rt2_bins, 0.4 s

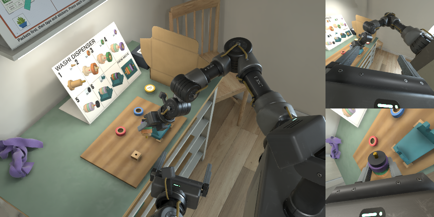R 557 -377 107, 61 1 -79, -56 -70 -45, 44. L 319 -71 402, 3 -97 -24, -100 -3 -1, 110. Camera 233 383 1086, 22 -65 -72, -94 -33 1

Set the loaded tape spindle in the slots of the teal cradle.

0 124 111 127 157 162 90 174 128 128 128 128 128 128 0
